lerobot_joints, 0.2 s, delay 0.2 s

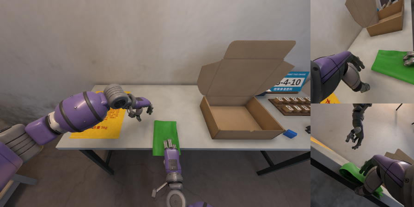R joints 4 23 -51 102 -91 -54 104, 365 -60 819, 74 0 -67, 67 0 74, 44, tips 15 15 125, 24 73 125, 6 74 125, -10 40 67. L joints 68 39 -64 105 50 -60 17, 491 56 926, 0 -1 -100, -74 68 0, 49, tips 15 -15 125, 24 -79 125, 6 -79 126, -10 -40 66. Torso joints 492. Base. Head 0 46. Camera 133 0 1386, 70 0 -72, 0 -100 0
{"right_j1.pos": 4.3, "right_j2.pos": 23.1, "right_j3.pos": -51.4, "right_j4.pos": 101.9, "right_j5.pos": -91.0, "right_j6.pos": -53.9, "right_j7.pos": 104.2, "right_grip.pos": 46, "right_thumb_x.pos": 15.1, "right_thumb_y.pos": 14.6, "right_thumb_z.pos": 124.6, "right_index_x.pos": 23.9, "right_index_y.pos": 73.1, "right_index_z.pos": 125.5, "right_middle_x.pos": 6.1, "right_middle_y.pos": 73.8, "right_middle_z.pos": 125.4, "right_ring_x.pos": -10.2, "right_ring_y.pos": 40.4, "right_ring_z.pos": 66.6, "left_j1.pos": 67.7, "left_j2.pos": 38.8, "left_j3.pos": -64.2, "left_j4.pos": 104.6, "left_j5.pos": 50.5, "left_j6.pos": -59.7, "left_j7.pos": 16.9, "left_grip.pos": 51, "left_thumb_x.pos": 15.0, "left_thumb_y.pos": -14.6, "left_thumb_z.pos": 124.9, "left_index_x.pos": 23.9, "left_index_y.pos": -79.3, "left_index_z.pos": 125.4, "left_middle_x.pos": 6.3, "left_middle_y.pos": -78.7, "left_middle_z.pos": 125.6, "left_ring_x.pos": -10.0, "left_ring_y.pos": -40.4, "left_ring_z.pos": 66.2, "t1.pos": 492.1, "forward.pos": 0.0, "left.pos": 0.0, "turn_left.pos": 0.0, "pan.pos": 0.0, "tilt.pos": 45.9}

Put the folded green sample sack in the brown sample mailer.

{"right_j1.pos": 3.6, "right_j2.pos": 23.3, "right_j3.pos": -51.5, "right_j4.pos": 103.1, "right_j5.pos": -91.0, "right_j6.pos": -54.3, "right_j7.pos": 103.5, "right_grip.pos": 30, "right_thumb_x.pos": 15.1, "right_thumb_y.pos": 22.0, "right_thumb_z.pos": 124.7, "right_index_x.pos": 23.9, "right_index_y.pos": 64.0, "right_index_z.pos": 125.5, "right_middle_x.pos": 6.0, "right_middle_y.pos": 65.7, "right_middle_z.pos": 125.4, "right_ring_x.pos": -10.2, "right_ring_y.pos": 40.4, "right_ring_z.pos": 66.8, "left_j1.pos": 67.0, "left_j2.pos": 44.9, "left_j3.pos": -59.0, "left_j4.pos": 106.6, "left_j5.pos": 46.4, "left_j6.pos": -64.4, "left_j7.pos": 29.0, "left_grip.pos": 52, "left_thumb_x.pos": 15.1, "left_thumb_y.pos": -14.7, "left_thumb_z.pos": 125.0, "left_index_x.pos": 24.2, "left_index_y.pos": -78.6, "left_index_z.pos": 125.5, "left_middle_x.pos": 6.3, "left_middle_y.pos": -78.6, "left_middle_z.pos": 125.6, "left_ring_x.pos": -9.9, "left_ring_y.pos": -40.5, "left_ring_z.pos": 66.2, "t1.pos": 492.1, "forward.pos": 0.0, "left.pos": 0.0, "turn_left.pos": 0.0, "pan.pos": -0.1, "tilt.pos": 45.9}
